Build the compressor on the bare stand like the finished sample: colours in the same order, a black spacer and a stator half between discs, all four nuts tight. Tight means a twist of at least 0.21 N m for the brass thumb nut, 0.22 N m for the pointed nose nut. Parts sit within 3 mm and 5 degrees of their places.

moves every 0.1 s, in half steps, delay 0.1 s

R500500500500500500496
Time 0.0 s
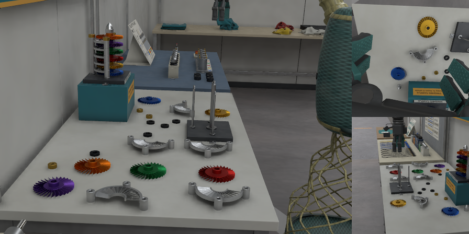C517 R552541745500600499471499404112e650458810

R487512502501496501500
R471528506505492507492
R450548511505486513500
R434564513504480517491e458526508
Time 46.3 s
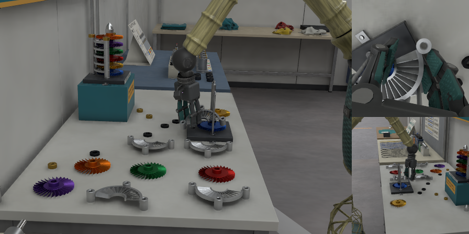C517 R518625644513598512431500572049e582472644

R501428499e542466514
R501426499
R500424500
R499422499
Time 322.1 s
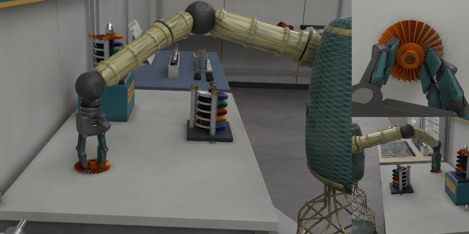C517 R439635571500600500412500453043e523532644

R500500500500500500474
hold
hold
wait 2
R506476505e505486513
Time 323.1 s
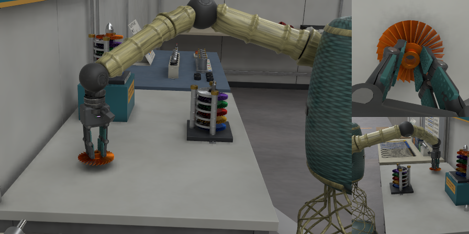C517 R444627574500600500412500453026e526526650

R575454566e544440583
R575456566e548444581
R575458566e552448577
R577458567e555452577
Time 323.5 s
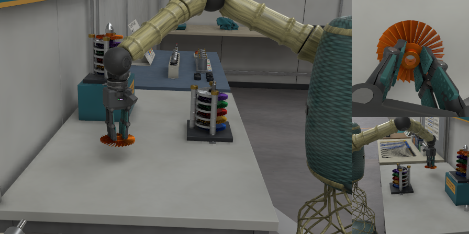C517 R457619586499600500412499453026e535512668

R575456566e557456574
R575456566e560460574
R575458566e564462572
R575456566e569464570
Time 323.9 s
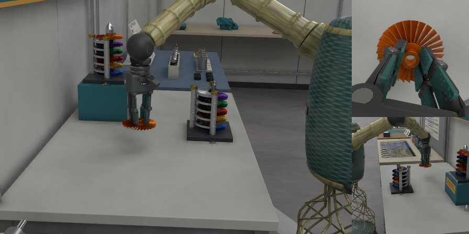C517 R474609600499600500412499453026e548502684

R575456566e571470570
R575456566e574474570
R575458566e577478570
R575458566e581482568
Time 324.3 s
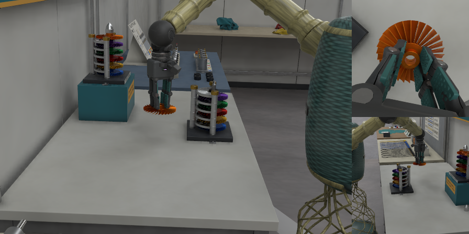C517 R490600614499600500412499453026e564495700

R575456566e585486567
R575456566e588490567
R574456564e590496565
R574458564e592502562
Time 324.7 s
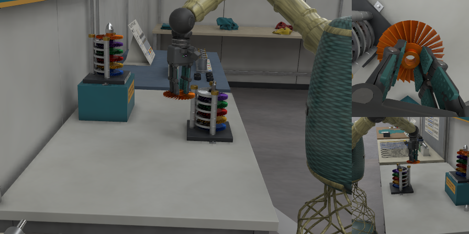C517 R506591628499600499412499453026e583492715

R571460562e589506557
R556468548e573508545
R537478534e550508529
R518488516e523504513
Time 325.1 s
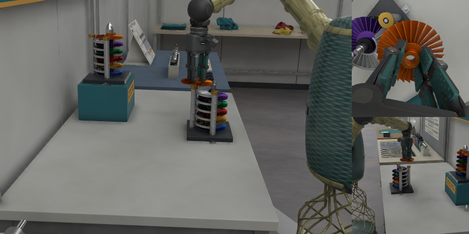C517 R523582643499600499412499453026e602493728

hold
hold
hold
R519500517
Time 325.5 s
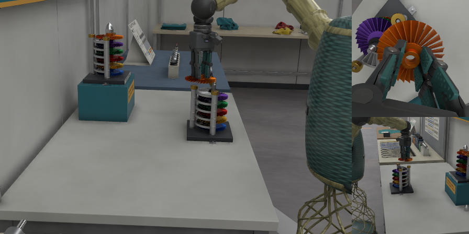C517 R526580645500600500412500453026e606494729

R537502536
R555502553e567538548
R561506558e575548552
R546518542e554540538
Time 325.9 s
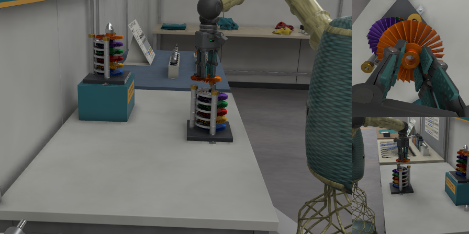C517 R533581652500600500412500453026e615498736

R527530521e524526522
R510536507e500516508
R503536500
R500530500
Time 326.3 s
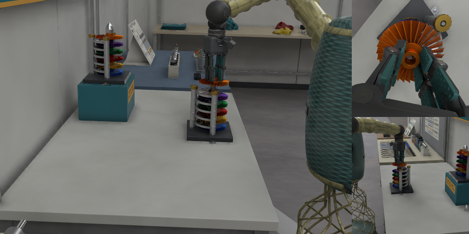C517 R539586658500600500412500453026e622505742

R500524500
R500512500
R501504499
hold
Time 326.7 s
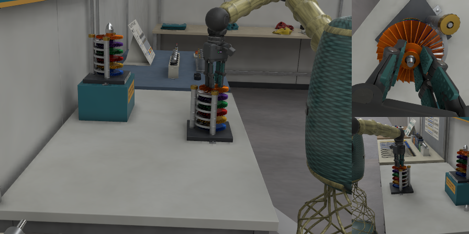C517 R540592658500600500412500453026e621506742

hold
R500500500500500500518
hold
hold
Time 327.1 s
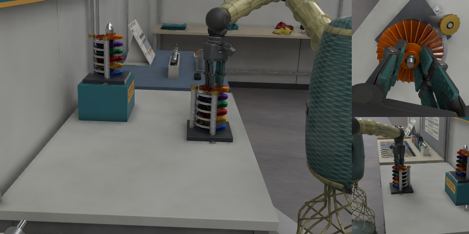C517 R540592658500600500412500453026e621506742

hold
hold
hold
R492478509500494500500
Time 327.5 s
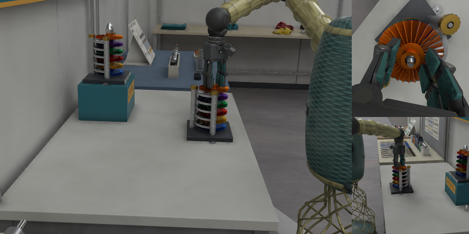C517 R540592658500600500412500453044e621506742

R480462522500484500500
R458470546500468500500e505518510
R440490567501452499500e495532514
R427502580501444499500e491530513
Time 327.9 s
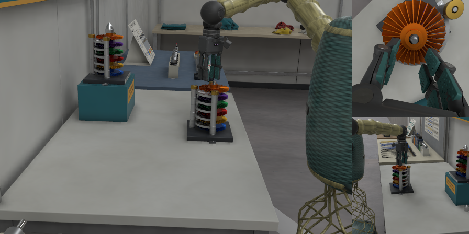C517 R535586663500600500419500442044e623508743

R428506583500442500503e488528511
R430504580501442501500e485526508
R427506580501442501500e482522505
R426506581501444501500e477518501
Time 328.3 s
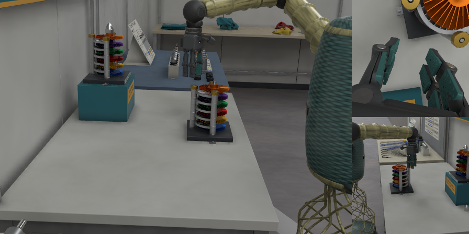C517 R520587681501600500450500413047e620514745

R426506581501444501500e473516500
R429504581501442501500e467516497
R427504580501442501500e466514496
R426506581501442501503
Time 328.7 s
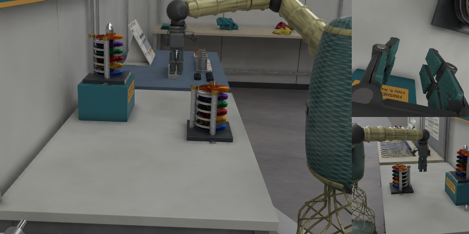C517 R505588700501600500491500400047e614518746

R426506581501442501500
R427506580500442503500
R427504580500442503500e454516488
R429504581501444501500e448520486
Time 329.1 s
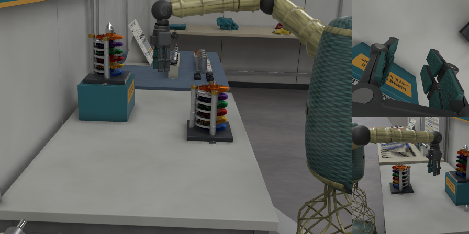C517 R489590718501600499534499406050e605520743

R426506581503444503500e444516481
R426506581503442503500e441518479
R427504580501442501503e435520473
R426504579501442501500e431524469
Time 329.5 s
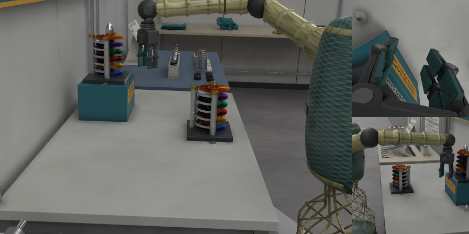C517 R472591738501600499574499433050e593524740

R426506579503442503503e426528465
R427510580503444503500
R429518578503446503500
R435540568503450503500
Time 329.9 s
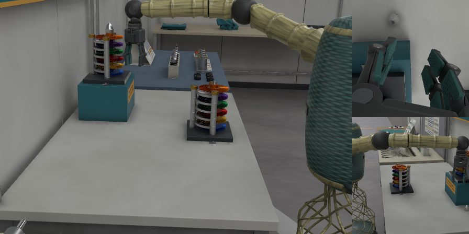C517 R458593754501600499594499465054e576531732

R445564555503458503500
R465588536503474503500
R482602516503488500500
R495606506e490558499
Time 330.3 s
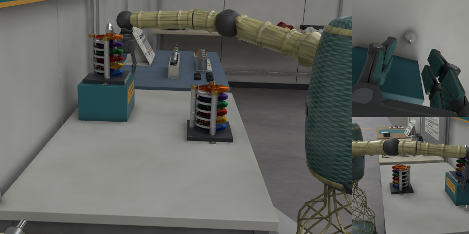C517 R447609767500600499600500495054e558544721

R497602497503498503500e501552511
R499582499
R500556500
R500526497
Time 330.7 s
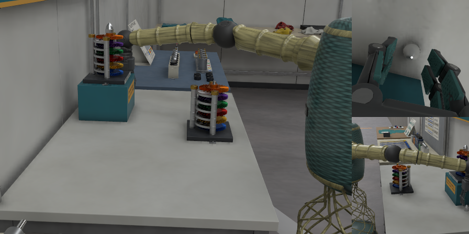C517 R447629768500600500600500496054e557555721

hold
hold
hold
hold
hold
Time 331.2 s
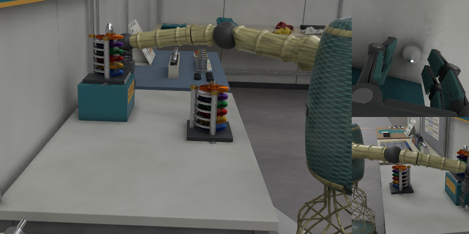C517 R447631767500600500600500496054e557556721

R500496497
hold
R500498497
R500498497
hold
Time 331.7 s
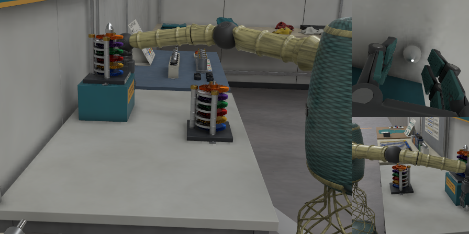C517 R447631767500600500600500496054e557556721

hold
R504512498
R506526500
R504532501
R503528500
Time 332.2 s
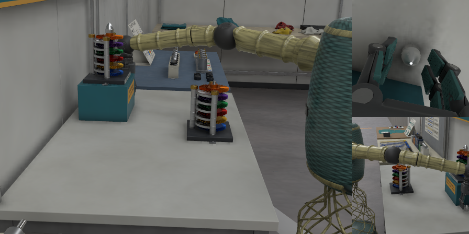C517 R447634767500600500600500496054e557557722

R501514499
R501502499
hold
R500498500500500500460
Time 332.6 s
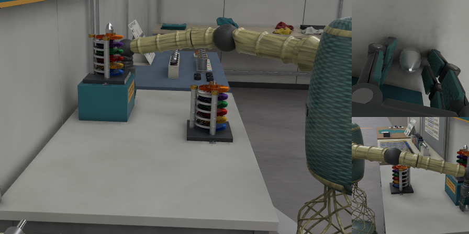C517 R448637767500600500600500496054e557559722

R500498500500500500460
R500498497500500500460
R500498497500500500463
hold
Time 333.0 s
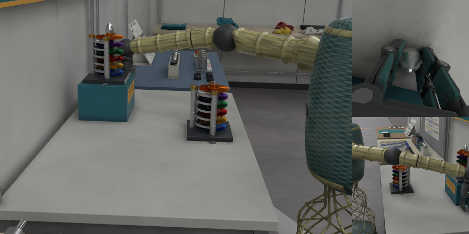C517 R447637767500600500600500496031e557559722

hold
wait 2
R501472499
R501444499
R501416499
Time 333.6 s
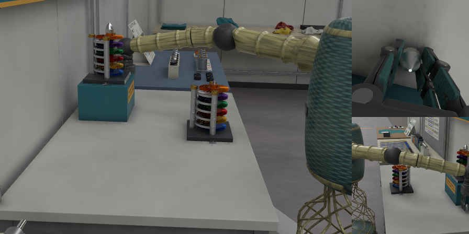C517 R447634767499600500600501496031e557558722

R501402499e504460501
R500392497e501458499
R503394497e501454496
R511396488501496499500e513448504
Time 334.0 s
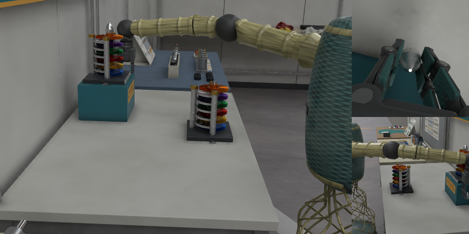C517 R447616767499600500600501496031e559548722

R522400476501490499500
R539418457499480499500
R552438439499472499500
R563462428499466499500
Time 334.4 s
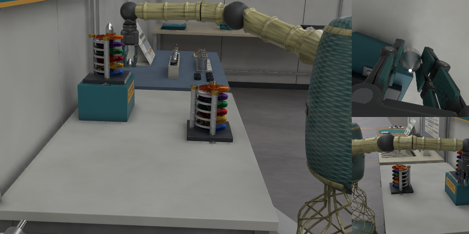C517 R452595762500600501600500504031e567536726

R568478419499464499500e587476552
R570488417497462497500
R571490419497462497500
R570490417497462497500
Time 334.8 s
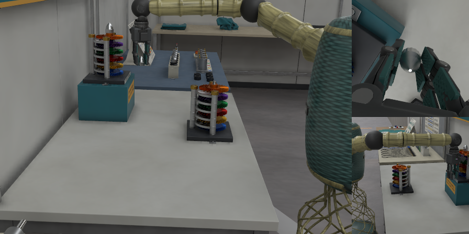C517 R466589746500600501595500531031e586529737

R571490416497462497500e559500530
R570490417497462497500e557504527
R568492419497462497500e552504523
R570490417497462497500e548502519
